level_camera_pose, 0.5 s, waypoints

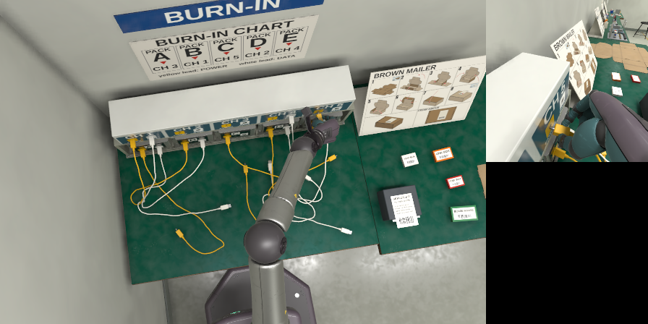R 269 1380 413, -12 84 53, 98 2 18, 3, tips 14 35 124, 17 60 126, 7 45 62, -10 43 56, -22 41 51. Base. Camera 1581, 0 98 19, 100 0 0
R567845353488584553598502518003t500500500i500500500m500500500r500500500l500500500 B500500500

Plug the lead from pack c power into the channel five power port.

R568845352488584553598500521000t505514496i502485495r500499500l501499500
